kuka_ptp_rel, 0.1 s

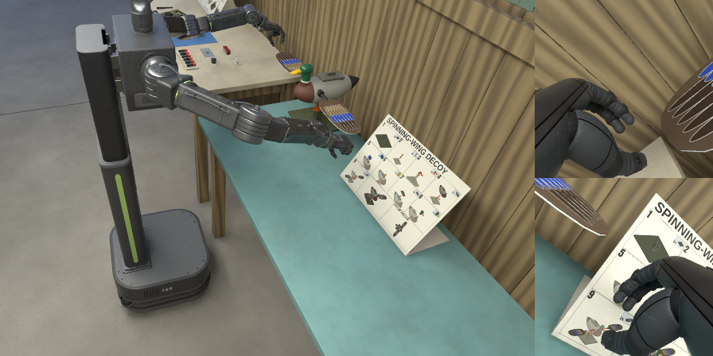R joints 87 53 -115 80 28 -23 81, 671 -329 949, 31 5 -95, 95 -2 31, 30, tips 12 18 104, 20 60 105, 6 60 106, -9 34 55, -18 33 49. L joints 55 47 -36 62 54 -47 5, 699 440 1022, 28 0 -96, -96 -6 -28, 30, tips 12 -18 105, 20 -61 106, 5 -60 106, -8 -34 55, -18 -33 50. Torso joints 781. Base. Camera -42 -1338 1888, 29 68 -67, 94 -33 8

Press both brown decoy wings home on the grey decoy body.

R: PTP_REL {A1 0.04, A2 -3.93, A3 -1.96, A4 -5.63, A5 3.83, A6 2.46, A7 -1.92}
L: PTP_REL {A1 -1.40, A2 -0.70, A3 0.09, A4 -1.54, A5 0.07, A6 2.60, A7 -0.90}
L: GRIP(30.1)
